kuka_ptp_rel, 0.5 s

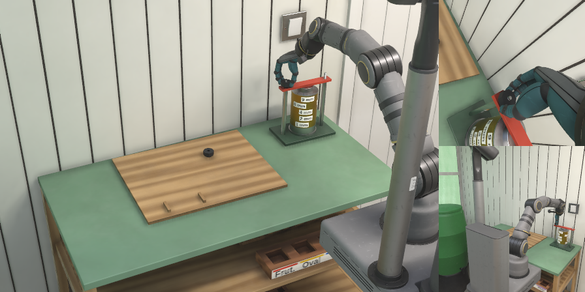R joints -8 35 -18 68 35 48 -43, 636 27 192, 0 0 -100, 92 38 0, 22, tips 10 22 104, 18 57 105, 3 56 105. Torso joints 574. Base. Camera -918 964 1096, 77 -36 -53, -42 -91 -1

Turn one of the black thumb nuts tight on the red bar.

PTP_REL {A1 -16.38, A2 0.97, A3 -15.88, A4 2.94, A5 -12.88, A6 -4.69, A7 36.81}
GRIP(7.4)
SET_thumb({thumb_x 0.9, thumb_y 0.9, thumb_z 0.4})
